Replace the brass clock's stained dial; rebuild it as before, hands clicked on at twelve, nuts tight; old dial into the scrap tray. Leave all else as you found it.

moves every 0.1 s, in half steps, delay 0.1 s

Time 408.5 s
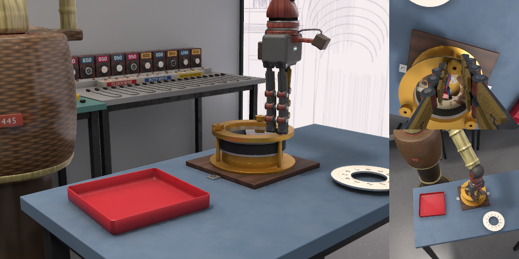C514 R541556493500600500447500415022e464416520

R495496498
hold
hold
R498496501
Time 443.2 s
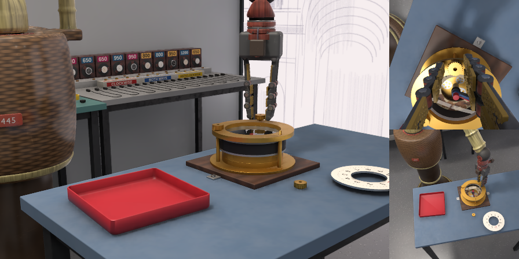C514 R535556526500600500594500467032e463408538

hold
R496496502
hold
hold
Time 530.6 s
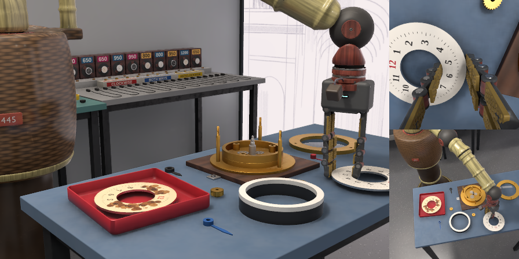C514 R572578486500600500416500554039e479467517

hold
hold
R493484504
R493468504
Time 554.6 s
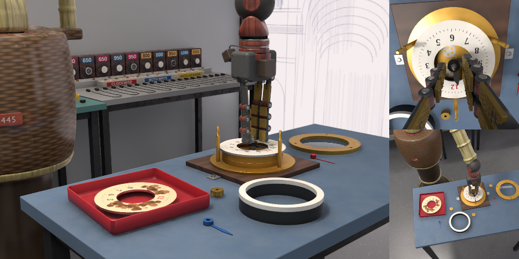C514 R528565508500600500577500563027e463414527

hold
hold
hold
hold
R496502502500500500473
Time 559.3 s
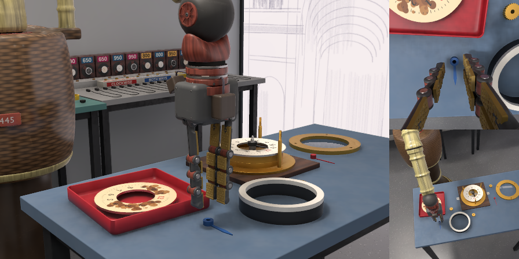C514 R501571432500600501576500565031e447427484

hold
hold
R496508502
R498518501
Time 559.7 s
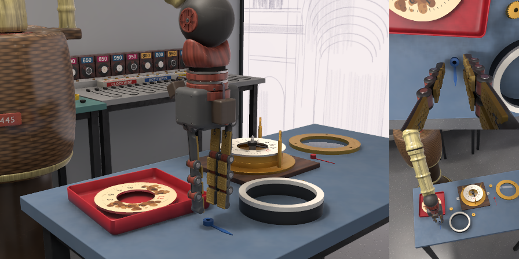C514 R502573432500600500576500565031e447428484

R498524501
R498520501499500498470
R497516504
R496508502
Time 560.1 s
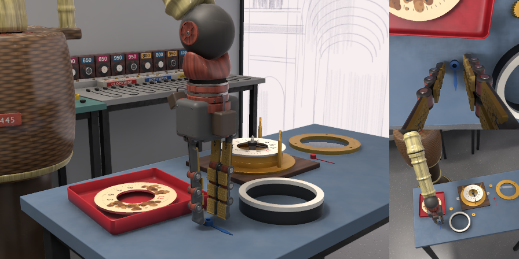C514 R502578432500600500576500565031e448432483

R496502502500500500500
hold
hold
hold
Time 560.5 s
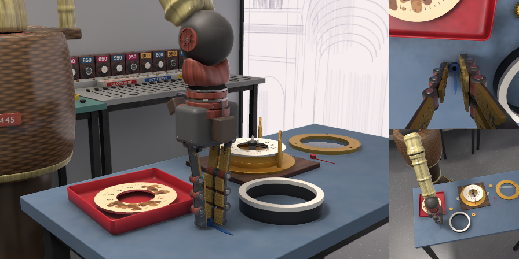C514 R502579432500600500576500565016e448433482

hold
hold
R498486501
R498470501
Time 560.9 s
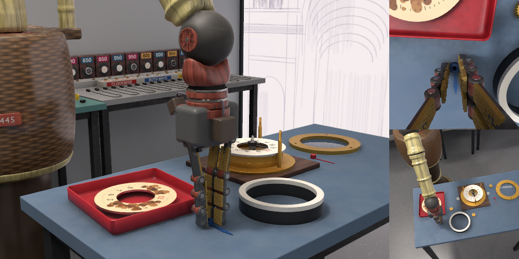C514 R502580432500600500576500565015e448433482

R499444507
R503426519
R512424548
R522434574
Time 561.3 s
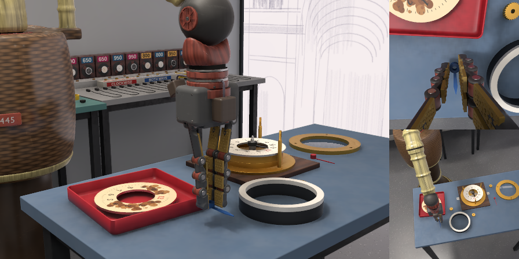C514 R502572433501600500576500565015e446425485

R530444593
R532450597
R531454599
R531456599
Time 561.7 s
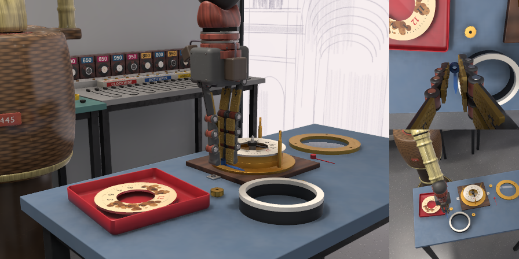C514 R508558451500600499576500565015e448413497

R531460599
R532468601
R534480605
R533490607
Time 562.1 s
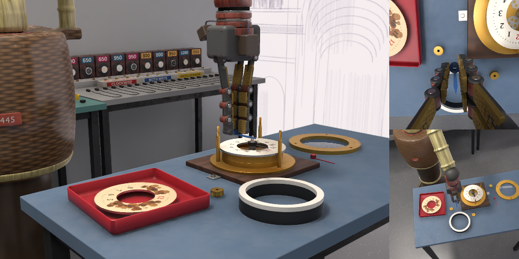C514 R516550473500600499576500565015e450405510

R533496607
R532500605
R531512599
R527526588
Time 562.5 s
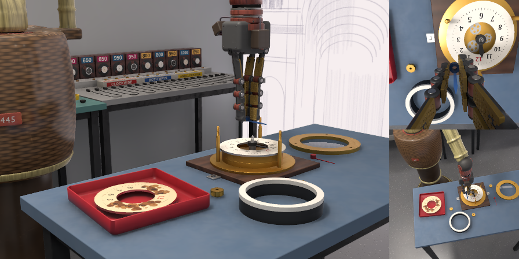C514 R523550492500600499576501565015e455404522

R515542558
R505546522
R499534503
R496514497
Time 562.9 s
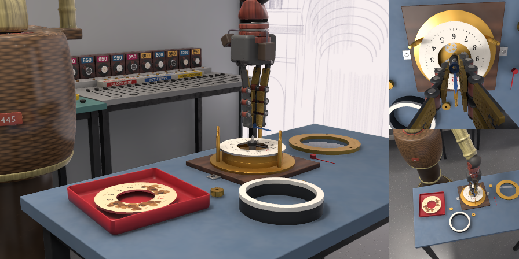C514 R528558508499600499576501565015e460409528

hold
hold
hold
hold
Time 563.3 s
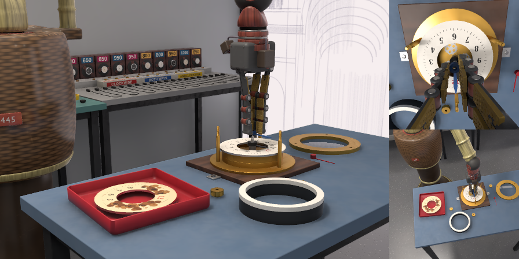C514 R528560508500600500576500565015e461411527

hold
hold
hold
R497496499
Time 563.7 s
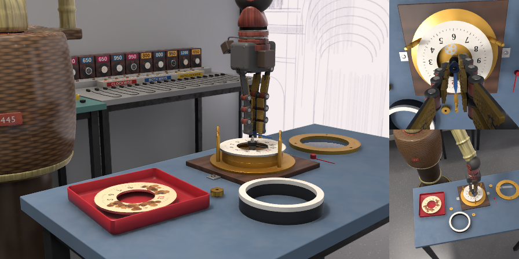C514 R528561508500600500576500565015e461411527

hold
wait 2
R496500502
R497504504
R497508504500502500500
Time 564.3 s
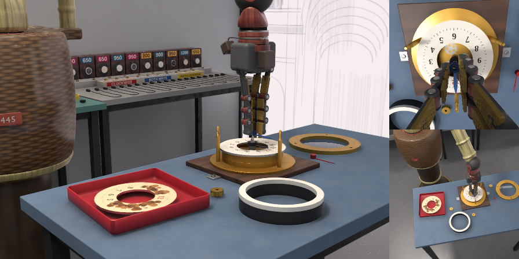C514 R528561508500600500576500565015e461411527

R498506501
R497504499
R498502501
R496500502
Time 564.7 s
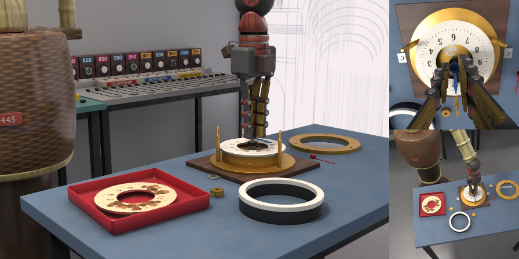C514 R528563508500600500577500564015e462413527

R496500502
hold
hold
hold
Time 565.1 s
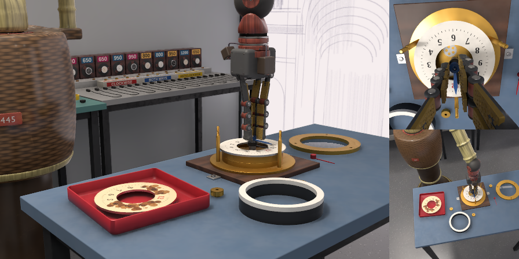C514 R528564508500600500577500564015e462413527

R498500501500500500510
R498504501500500500508
hold
hold
hold
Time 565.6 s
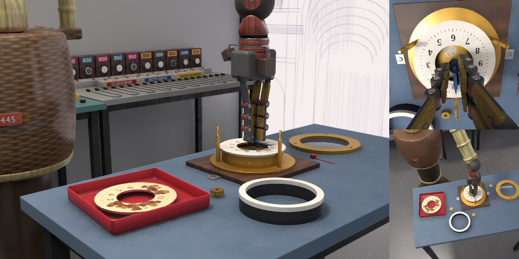C514 R528565508500600500577500564015e462414527

hold
hold
hold
hold
R498488501500500500487
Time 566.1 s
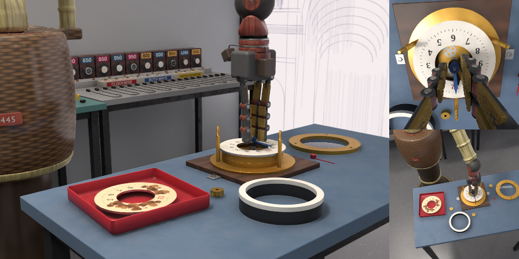C514 R528565508500600500577500564023e463414527

R498482501
R498484501
R496492502
hold
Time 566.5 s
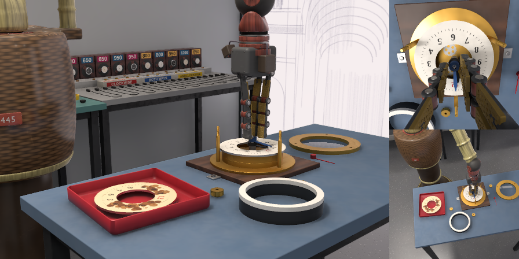C514 R528563508500600500577500564018e462413527

hold
hold
hold
R496500502
R496506500
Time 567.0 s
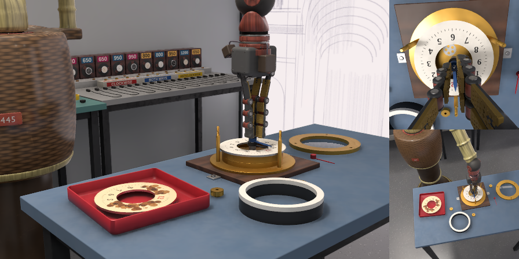C514 R528563508500600500577500564009e462413527

R494510501
R492516502
R490524503
R488530504500500500500
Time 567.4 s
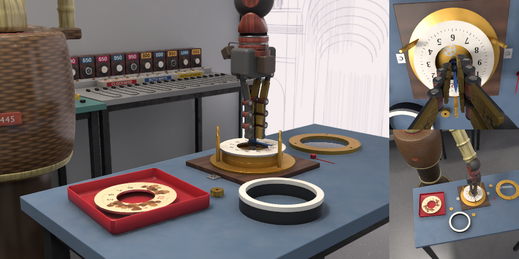C514 R528564508500600500577500564009e462413527

R488532502
R488534502
R492526502501500502497
R496514500501500502514
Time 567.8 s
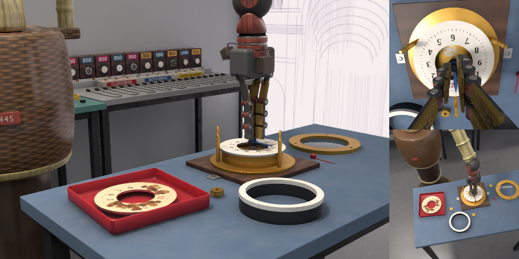C514 R528564508501600500577499564009e463414527

R496504502
R498494501
R498492501
hold
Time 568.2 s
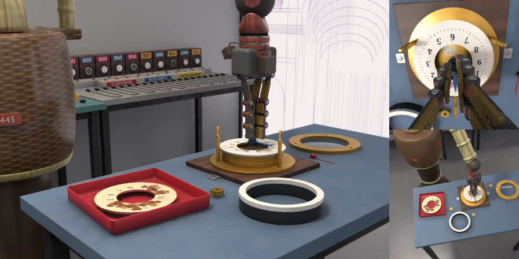C514 R529564508500600500577500564008e462414527

R492492502
hold
hold
hold
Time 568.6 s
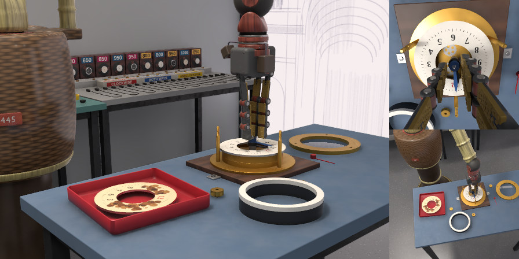C514 R528563508501600500577500564023e462412527

hold
hold
hold
R497496504
hold
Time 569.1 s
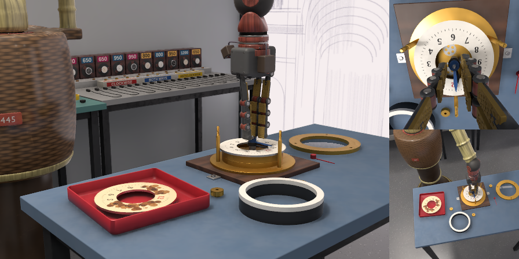C514 R528563508501600500577500564023e462413527

hold
hold
R497504499500500500477
R497510499
R496508500
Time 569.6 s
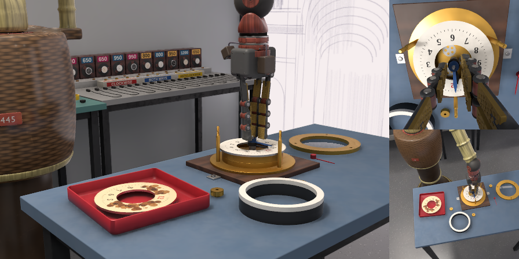C514 R528564508501600500577500564023e462413527

hold
hold
hold
hold
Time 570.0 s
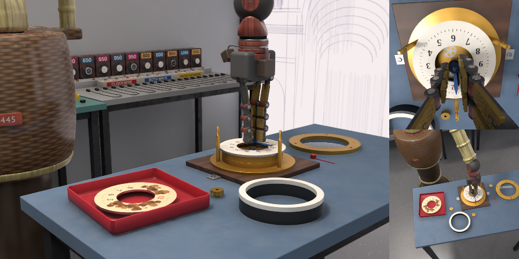C514 R528565508500600500577500564015e462414527

hold
hold
R498492501
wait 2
R496494502500500500510
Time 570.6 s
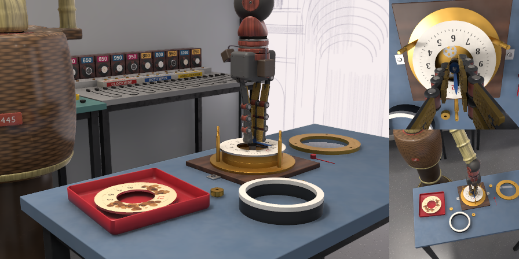C514 R528565508500600500577500564015e462414527

R496496502500500500509
hold
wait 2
R498496501
hold
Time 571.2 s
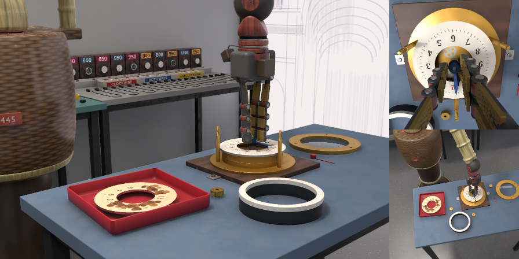C514 R528565508500600500577500564024e462414527

hold
hold
R496486502
R496472502500500500503
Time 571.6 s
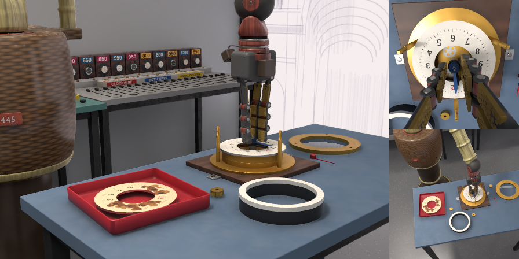C514 R528565508500600500577500564024e463414527

R498448501
R504432503
R530432513
R558448528
